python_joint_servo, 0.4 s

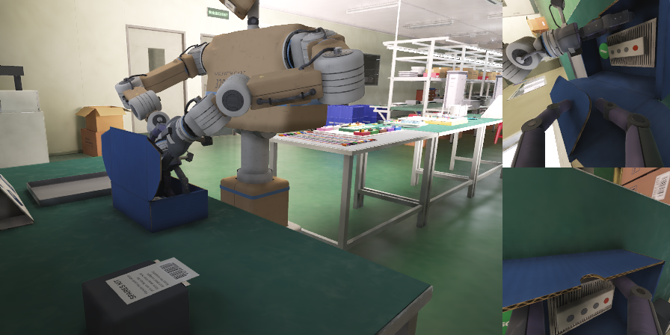R joints 67 13 -93 95 -54 -17 70, 314 24 831, 0 47 -88, -1 88 47, 42, tips 0 -29 145, 0 30 147. L joints 71 49 -86 101 -27 20 44, 421 86 992, 12 -88 -45, 23 47 -85, 35, tips 0 22 145, 0 -30 147. Torso joints 532. Base. Camera 815 895 1159, -65 -73 -23, -75 66 1
right.servo_j([1.169, 0.225, -1.625, 1.666, -0.949, -0.301, 1.230])
right.gripper.move(0.042)
right.move_thumb(0.000, -0.029, 0.145)
right.move_index(0.000, 0.030, 0.147)
left.servo_j([1.244, 0.858, -1.508, 1.769, -0.479, 0.342, 0.766])
left.gripper.move(0.035)
left.move_thumb(0.000, 0.022, 0.145)
left.move_index(0.000, -0.030, 0.147)
torso.move(0.532)
base.move(0.000, 0.000, 0.000)

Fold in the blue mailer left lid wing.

right.servo_j([1.155, 0.232, -1.634, 1.656, -0.934, -0.302, 1.207])
right.gripper.move(0.066)
right.move_thumb(0.000, -0.052, 0.148)
right.move_index(0.000, 0.031, 0.147)
left.servo_j([1.246, 0.846, -1.548, 1.745, -0.450, 0.344, 0.833])
left.gripper.move(0.022)
left.move_thumb(0.000, 0.026, 0.146)
left.move_index(0.000, -0.024, 0.147)
